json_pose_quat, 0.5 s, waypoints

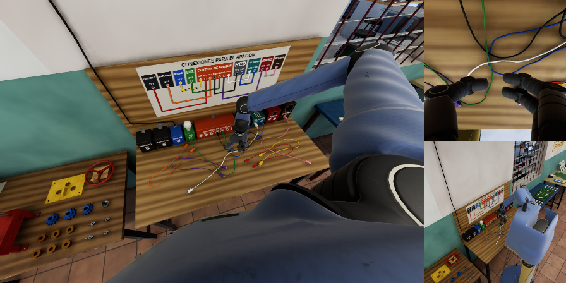R 550 -352 78, -1 0 -100, -13 -99 0, 25, tips 0 -24 158, 15 23 160, -15 23 160. Base. Head -20 54. Camera 124 -34 885, 55 -20 -81, -34 -94 0
{"arm": {"position": [0.550, -0.352, 0.078], "rotation": [0.002, 0.998, -0.064, -0.006], "gripper": 0.025, "thumb": [0.000, -0.024, 0.158], "index": [0.015, 0.023, 0.160], "middle": [-0.015, 0.023, 0.160]}, "base": [0.000, 0.000, 0.000], "head": [-0.349, 0.944]}

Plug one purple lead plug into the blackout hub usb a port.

{"arm": {"position": [0.513, -0.262, 0.069], "rotation": [-0.001, 0.940, 0.342, -0.007], "index": [0.015, 0.024, 0.160], "middle": [-0.015, 0.023, 0.161]}}
